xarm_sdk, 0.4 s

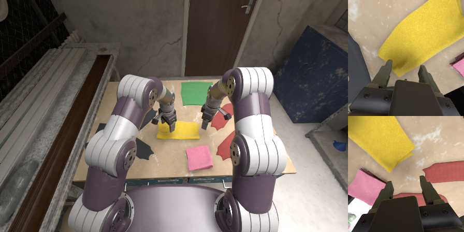R 495 -184 931, 1 0 -100, 84 -55 1, 66. L 498 34 899, 1 0 -100, -78 -63 -1, 66. Base. Head 0 52. Camera 19 -1 1600, 62 0 -79, 0 -100 0
right.set_servo_cartesian([495.4, -184.3, 930.5, 179.7, -0.1, 56.7])
right.set_gripper_position(598)
left.set_servo_cartesian([497.6, 33.6, 898.8, -179.4, -0.1, -51.0])
left.set_gripper_position(594)
base.move(0.0, 0.0, 0.0)
head.move(0.0, 51.9)

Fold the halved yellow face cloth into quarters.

right.set_servo_cartesian([504.3, -208.5, 938.7, 179.6, -1.7, 41.8])
left.set_servo_cartesian([502.6, 19.4, 898.8, -180.0, -0.1, -37.0])
